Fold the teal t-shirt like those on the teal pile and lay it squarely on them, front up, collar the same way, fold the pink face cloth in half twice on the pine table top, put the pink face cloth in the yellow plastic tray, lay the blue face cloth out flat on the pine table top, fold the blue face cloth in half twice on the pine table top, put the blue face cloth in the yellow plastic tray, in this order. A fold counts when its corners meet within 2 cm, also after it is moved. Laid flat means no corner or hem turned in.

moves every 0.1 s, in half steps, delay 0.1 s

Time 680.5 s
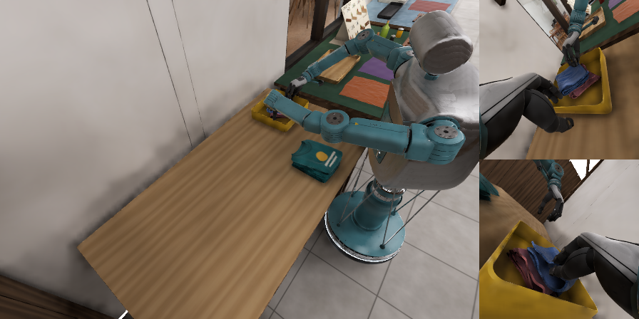C549 R556713553454584470430445454000t516538626i522552626m504552627e650646571 L529696499500599517499517401047t515484624i521422625m504422625e574649416

R501502506500496500500
R501502504
hold
hold
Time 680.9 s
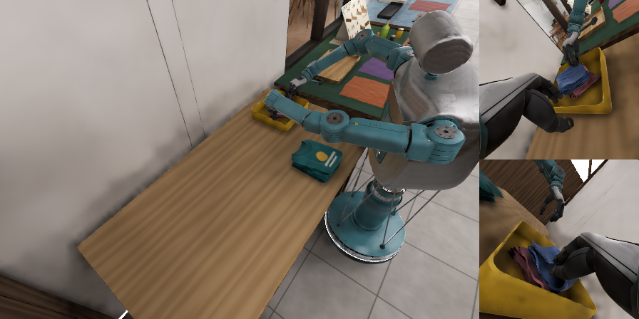C549 R557713554455584469431445452000t516538626i522552626m504552627e649646570 L529696499500599517499517401047t515484624i521422625m504422625e574649416

hold
R502502500
hold
R502504500500502500500
R500504498
R500504498500502500500
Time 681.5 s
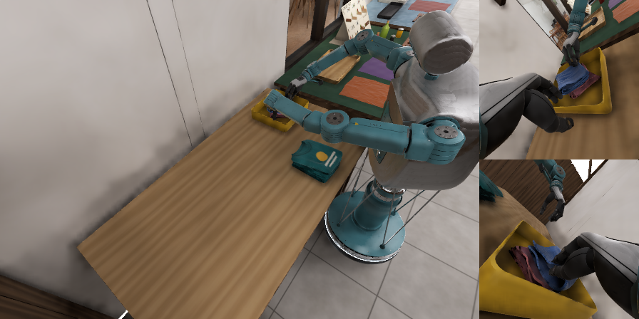C549 R557714554455584469431445452000t516538626i522552626m504552627e650646570 L529696499500599517499517401047t515484624i521422625m504422625e574649416

hold
hold
hold
R498498500500502500500t501515495i499492497m500495497
R498496499500504500500t500503497i499502499m500504498
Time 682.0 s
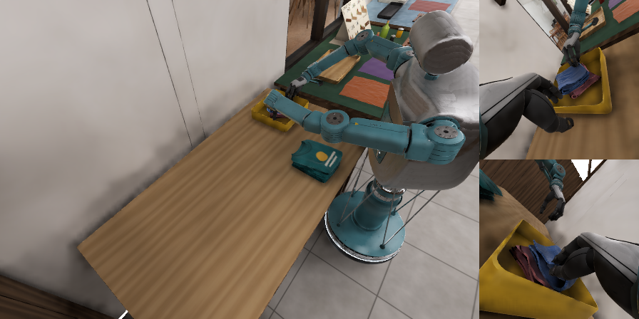C549 R557714554455584470431446453000t516538626i522552626m504552627e650646570 L529696499500599517499517401047t515484624i521422625m504422625e574649416

R497496497500504500500t500490499i499510499m500514500
R495498497500504500500t500486499i499517500m500516499
R495498497500504500500t500484500i500517500m500513500
R495498497500504500500t500492500i500510500m500507499
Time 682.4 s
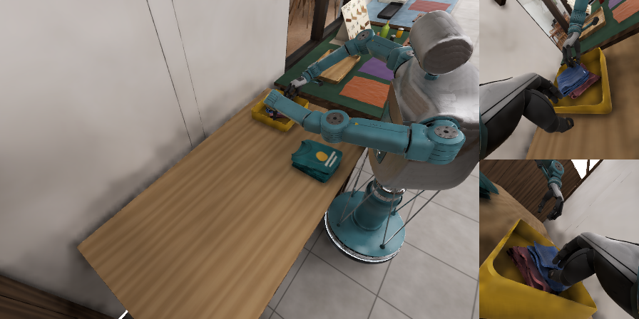C549 R556713553454584471429446455021t516529624i521564626m504566626e650646571 L529696499500599517499517401047t515484624i521422625m504422625e574649416

R495496497500506500500i500503500
R496498499500506500500
R497498497500504500500
R497498497500504500500
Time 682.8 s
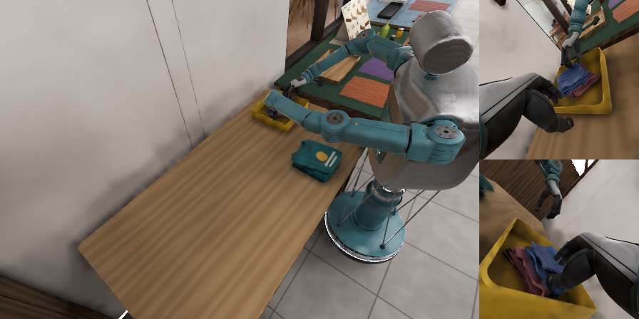C549 R555713553453584473427446458032t516523624i521570626m504570625e651646571 L529696499500599517499517401047t515484624i521422625m504422625e574649416

R501498498500508500500
R506500499500510498500
R510500498501512498500
R510500498501512498500
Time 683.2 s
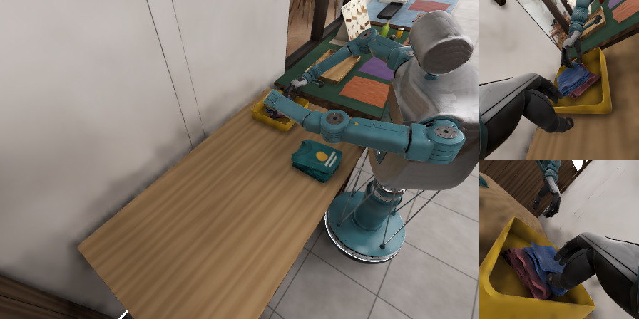C549 R555713552452584476425446462032t516523624i521570626m504570625e653646571 L529696499500599517499517401047t515484624i521422625m504422625e574649416

R510500498501512498500
R510500500501512498500
R510500498500512498500
R510500498500510498500
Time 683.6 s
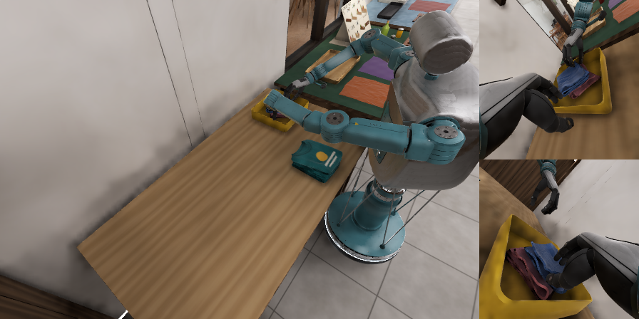C549 R558713552451585481420448469032t516523624i521570626m504570625e659646572 L529696499500599517499517401047t515484624i521422625m504422625e574649416

R506500499
R502500500500502500500
R500500500
hold
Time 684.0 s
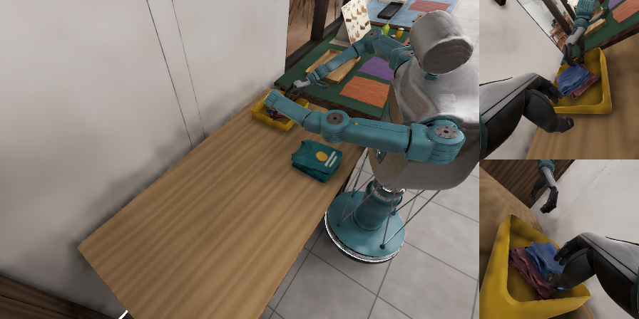C549 R559713552451586483419448472032t516523624i521570626m504570625e661647572 L529696499500599517499517401047t515484624i521422625m504422625e574649416

R500500500
R501492498501498498500
R501484496
R501478494501498498500
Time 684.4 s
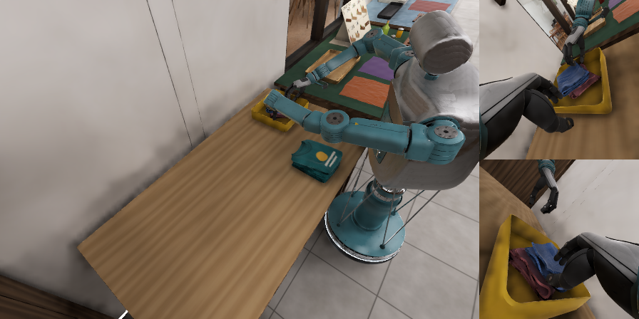C549 R559712552452586483419449471032t516523624i521570626m504570625e661646572 L529696499500599517499517401047t515484624i521422625m504422625e574649416

R501482494501496496500
R500484492503494495500
R500486490503492495500
R496488483502490493500
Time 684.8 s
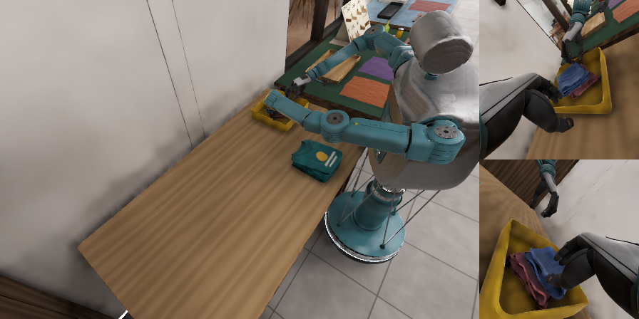C549 R559708550455588483418452468032t516523624i521570626m504570625e661642573 L529696499500599517499517401047t515484624i521422625m504422625e574649416

R490490478502490493500
R484492469502488493500e470486495
R483492463502486493500e466492494
R482494461503484495500
